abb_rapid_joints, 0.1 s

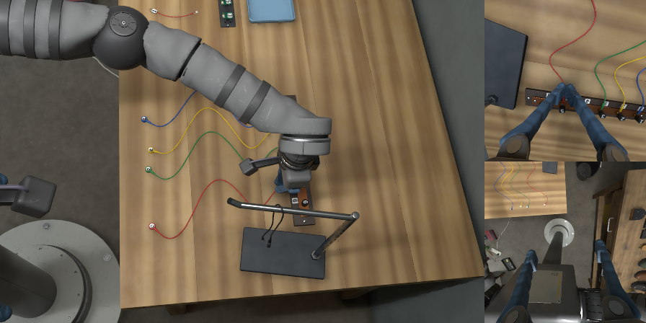R joints 127 31 -76 108 -100 138 -156, 327 -94 496, 0 0 -100, 21 -98 0, 124. L joints 80 10 -97 36 -117 92 6, 703 156 22, 0 0 -100, -11 99 0, 0. Camera 549 -206 1022, 6 38 -92, 100 2 7
T_ROB_R: MoveAbsJ [127.2,30.9,-75.5,108.2,-99.7,138.4,-156.2], vmax, fine, tool0;
T_ROB_R: g_MoveTo 124.0;
T_ROB_L: MoveAbsJ [79.6,9.7,-96.7,35.8,-116.5,91.9,5.9], vmax, fine, tool0;
T_ROB_L: g_MoveTo 0.0;

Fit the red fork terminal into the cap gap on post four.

T_ROB_L: MoveAbsJ [79.7,11.1,-96.7,38.7,-116.9,91.7,7.5], vmax, fine, tool0;
